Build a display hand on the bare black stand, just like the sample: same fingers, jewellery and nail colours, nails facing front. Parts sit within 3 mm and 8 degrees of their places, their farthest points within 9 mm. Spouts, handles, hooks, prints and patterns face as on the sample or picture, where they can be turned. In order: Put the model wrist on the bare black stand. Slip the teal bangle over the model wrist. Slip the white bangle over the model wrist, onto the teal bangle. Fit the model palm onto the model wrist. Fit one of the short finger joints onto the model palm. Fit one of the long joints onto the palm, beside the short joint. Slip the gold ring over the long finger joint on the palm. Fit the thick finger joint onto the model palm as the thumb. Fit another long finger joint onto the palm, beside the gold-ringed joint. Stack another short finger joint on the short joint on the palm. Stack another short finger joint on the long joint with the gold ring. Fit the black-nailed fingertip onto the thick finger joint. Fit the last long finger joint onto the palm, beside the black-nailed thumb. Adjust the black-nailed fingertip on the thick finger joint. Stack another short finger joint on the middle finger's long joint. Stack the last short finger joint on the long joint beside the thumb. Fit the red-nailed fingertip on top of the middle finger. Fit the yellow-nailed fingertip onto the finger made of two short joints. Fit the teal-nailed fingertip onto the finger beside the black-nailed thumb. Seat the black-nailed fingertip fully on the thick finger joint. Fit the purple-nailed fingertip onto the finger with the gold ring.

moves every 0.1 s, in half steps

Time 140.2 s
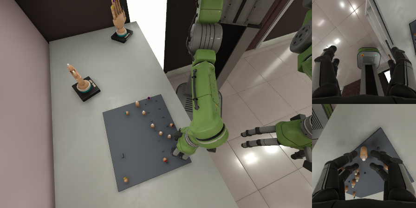C562 R526650282484598506465500406030t518477646i518523647m482522647r482478646e545579355 L594618274500600500403500525126t518574647i518426647m482426647r482574647e626572343

hold
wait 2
Rt500505501i500494500m500494500r500505501
R502498501t500510501i500488500m500489500r500510501
Rt500506500i500494500m500495500r500505500
Rt500505498i500492497m500492497r500508497
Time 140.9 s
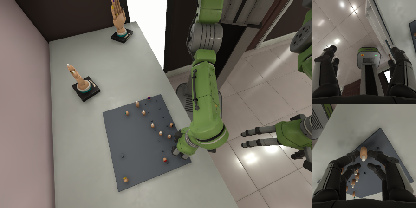C562 R526650282484598506465500406015t518485647i518515647m482515647r482484647e545579354 L594618274500600500403500525126t518574647i518426647m482426647r482574647e626572343

Rt500509496i500487495m500487495r500513495
Rt500512495i500482493m500482493r500517493
Rm500486495
R499494502
R497478505t500511496
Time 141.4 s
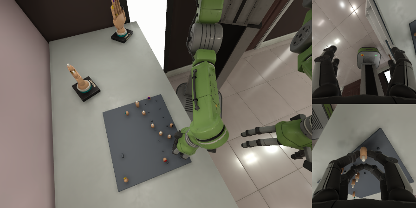C562 R526650282484598506465500406011t518486646i518513646m482505643r482494643e544579354 L594618274500600500403500525126t518574647i518426647m482426647r482574647e626572343

R488458512500502500500
R462446529500504500500
R433442546500504500500
R420446557500504500500
R415450561502506501500
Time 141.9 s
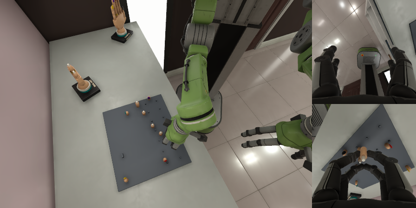C562 R515637290484599506462499407011t518486646i518513646m482505643r482494643e540584362 L594618274500600500403500525126t518574647i518426647m482426647r482574647e626572343

R413454560502506501500
R411454559502506501500
R413456560
R412458562503504499500
R412460562503506499500
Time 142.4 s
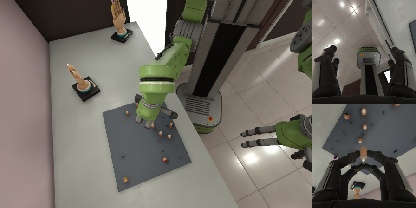C562 R492625305485599507459500409011t518486646i518513646m482505643r482494643e532585369 L594618274500600501403500525126t518574647i518426647m482426647r482574647e626572343

R412460562502506501500
R412460562502506501500
R412460562
R413462560502504501500
R415462561501506503500
